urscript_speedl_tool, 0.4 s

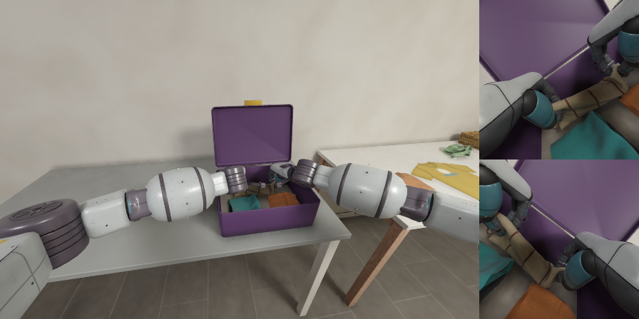R 167 525 669, -7 95 30, -28 -30 91, 0, tips 19 52 150, 30 68 153, 6 67 152. L -3 522 640, -1 95 30, 3 30 -95, 0, tips 22 -54 151, 29 -72 154, 6 -67 153. Base. Head -8 30. Camera 1381, 0 50 87, 100 0 0

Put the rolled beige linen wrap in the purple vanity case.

speedl(in_tool([0.000, -0.003, 0.022, 0.00, 0.00, 0.00]), a=5) # right
rq_move(255) # right
set_thumb([0.000, 0.000, 0.000]) # right
set_index([0.000, 0.000, 0.000]) # right
set_middle([0.000, 0.000, 0.000]) # right
speedl(in_tool([0.000, 0.003, 0.020, 0.00, 0.01, 0.01]), a=5) # left
rq_move(254) # left
set_thumb([0.000, 0.000, 0.000]) # left
set_index([0.000, 0.000, 0.000]) # left
set_middle([0.000, 0.000, 0.000]) # left
set_base([0.000, 0.000, 0.000])
set_head([0.00, 0.00])
